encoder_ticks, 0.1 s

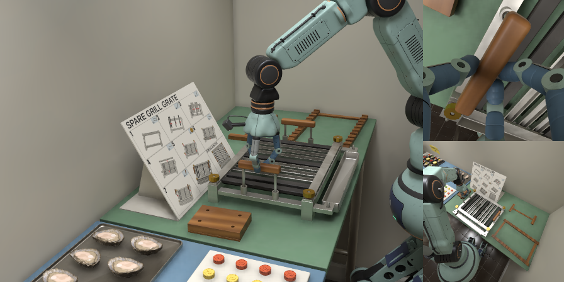R joints -23 17 98 -4 54 132, 445 190 132, 3 2 -100, -29 -96 -3, 16, tips 0 -23 147, 11 7 144, -9 7 144. Torso joints 230. Base. Camera 380 1325 664, 16 -91 -38, -99 -15 -4
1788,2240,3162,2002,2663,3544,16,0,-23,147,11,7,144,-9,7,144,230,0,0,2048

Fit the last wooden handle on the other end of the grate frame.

1788,2242,3167,2001,2656,3544,1,0,-8,140,12,-1,142,-10,-3,142,230,0,0,2048
